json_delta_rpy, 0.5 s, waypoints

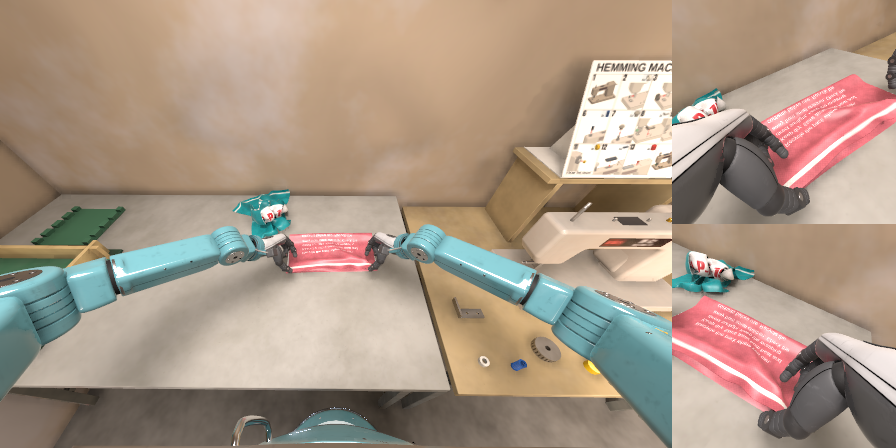R 537 -103 36, -11 40 -91, 99 9 -8, 28, tips 15 17 124, 15 77 125, 7 43 74. L 530 136 37, -11 -41 -90, -99 11 8, 28, tips 15 -17 124, 15 -76 125, 6 -44 74. Base. Head 0 46. Camera 134 0 611, 70 0 -72, 0 -100 0

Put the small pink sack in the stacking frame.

{"right": {"position": {"x": 0.0, "y": -0.1, "z": -35.4}, "thumb": {"thumb_x": 0.1, "thumb_y": -0.2, "thumb_z": 0.0}, "index": {"index_x": 0.0, "index_y": 0.1, "index_z": 0.0}, "middle": {"middle_x": 0.0, "middle_y": 0.0, "middle_z": 0.1}}, "left": {"position": {"x": 0.2, "y": 0.2, "z": -35.0}, "grip": 0.30, "thumb": {"thumb_x": 0.1, "thumb_y": 0.2, "thumb_z": 0.0}, "index": {"index_x": -0.1, "index_y": -0.7, "index_z": 0.0}, "middle": {"middle_x": 0.0, "middle_y": -0.1, "middle_z": 0.0}}, "head": {"pan": 0.2, "tilt": 0.0}}
